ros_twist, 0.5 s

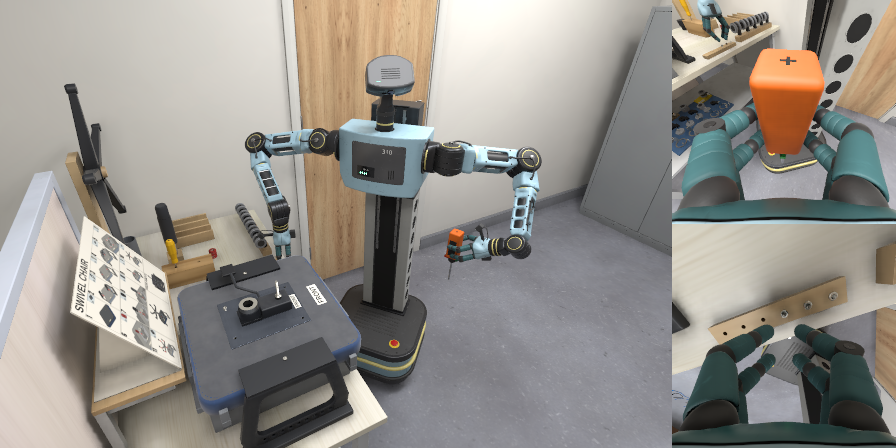R 290 -318 720, -1 1 -100, -86 -51 0, 20, tips 19 -18 131, 19 19 131, -19 18 131, -19 -18 131. L 111 308 815, -21 -89 -40, -97 23 0, 35, tips 18 27 130, 19 -24 130, -19 -25 130, -19 26 131. Base. Camera 1331 388 1635, -77 -35 -52, -40 91 -2

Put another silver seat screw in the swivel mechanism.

right_twist: {linear: {x: 0.000, y: 0.000, z: -0.011}, angular: {x: 0.00, y: -0.01, z: -0.05}}
right_gripper: {position: 0.020}
right_thumb: {thumb_x: 0.000, thumb_y: 0.000, thumb_z: 0.000}
right_index: {index_x: 0.000, index_y: 0.000, index_z: 0.000}
right_middle: {middle_x: 0.000, middle_y: 0.000, middle_z: 0.000}
right_ring: {ring_x: 0.000, ring_y: 0.000, ring_z: 0.000}
left_twist: {linear: {x: 0.000, y: 0.000, z: 0.000}, angular: {x: 0.00, y: 0.00, z: 0.00}}
left_gripper: {position: 0.020}
left_thumb: {thumb_x: 0.000, thumb_y: 0.000, thumb_z: 0.000}
left_index: {index_x: 0.000, index_y: 0.000, index_z: 0.000}
left_middle: {middle_x: 0.000, middle_y: 0.000, middle_z: 0.000}
left_ring: {ring_x: 0.000, ring_y: 0.000, ring_z: 0.000}
cmd_vel: {linear: {x: 0.000, y: 0.000}, angular: {z: 0.000}}
